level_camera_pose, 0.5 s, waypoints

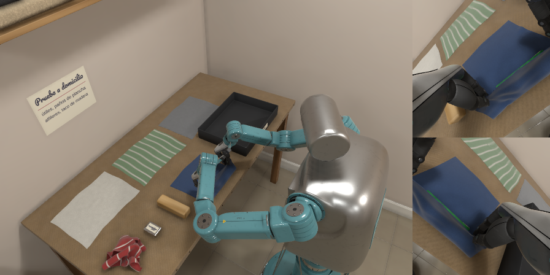R 37 1137 1046, 27 95 -17, -79 32 52, 0, tips 14 39 125, 20 50 125, 3 48 125. L -67 1137 888, 26 95 -17, 80 -31 -52, 0, tips 13 -39 125, 20 -49 125, 4 -50 126. Base. Camera 2006, -4 68 74, 100 6 0
R509784511527595483421532552000t500500500i500500500m500500500 L483784472526595483580469448000t500500500i500500500m500500500 B500500500

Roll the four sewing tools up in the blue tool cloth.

R505789514543586472428552547000t503516494i500489496m501495498 L479789475543586472572449453000t503483494i500511496m501505497
